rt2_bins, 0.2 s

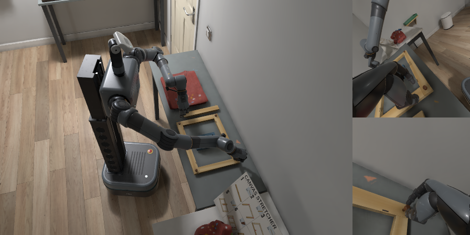R 768 -236 52, 2 2 -100, 100 7 2, 2, tips 16 32 124, 24 56 125, 6 45 64, -14 42 56. L 401 47 103, 0 -1 -100, -32 95 -1, 15, tips 17 -25 124, 25 -68 125, 6 -44 75, -13 -40 67. Base. Camera 429 -1116 1575, -3 61 -79, 100 7 2

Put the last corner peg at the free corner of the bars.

0 128 128 127 128 128 128 255 128 128 128 128 128 128 128 128 128 128 128 128 128 128 128 128 128 128 215 128 128 128 128 128 128 128 128 128 128 128 128 128 128 128
